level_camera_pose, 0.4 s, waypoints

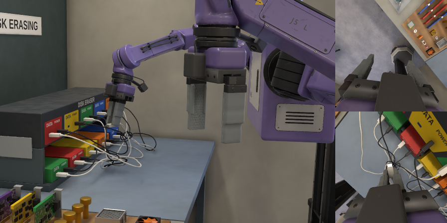R -169 262 1417, -18 96 -21, -75 1 67, 16. L 72 131 675, 0 100 0, -42 0 91, 94. Base. Camera 1292, 0 16 99, 100 -2 0
R458565604482596479425501567016 L518533419500600500458500591094 B500500500

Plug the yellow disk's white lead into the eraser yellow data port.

R447565598472596496485500599000
